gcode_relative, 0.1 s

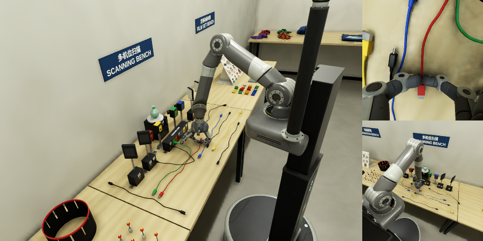R 516 69 4, 1 1 -100, 87 48 2, 0, tips 0 -14 158, 30 122 159, 0 9 160, -30 122 159. Base. Camera -272 1027 956, 60 -60 -52, -74 -67 -8

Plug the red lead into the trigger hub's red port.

G91 G1 X0.1 Y0.1 Z4.4 A0.0 B0.0 C0.3 S0.0
